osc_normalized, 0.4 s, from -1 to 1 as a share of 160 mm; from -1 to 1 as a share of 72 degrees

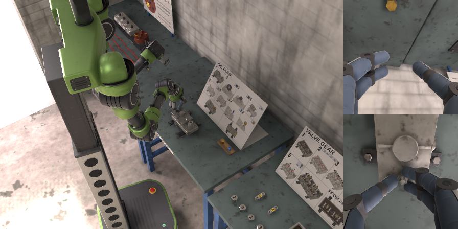R 399 193 927, 0 0 -100, -92 -39 0, 6, tips 0 -12 145, 12 10 147, -12 11 147. L 399 445 1083, 39 27 -88, -44 89 8, 32, tips 0 25 145, 12 -24 147, -12 -24 147. Base. Camera 36 -1225 2517, 15 65 -75, 95 -30 -8

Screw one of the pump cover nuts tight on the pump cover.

[0.003, -0.012, 0.000, 0.000, 0.002, -0.619, 1.00, 0.000, 0.032, -0.019, 0.000, -0.018, -0.015, 0.000, -0.020, -0.015, 0.000, 0.000, 0.000, 0.000, 0.000, 0.000, 0.49, 0.000, 0.000, 0.000, 0.000, 0.000, 0.000, 0.000, 0.000, 0.000, 0.000, 0.000, 0.000]
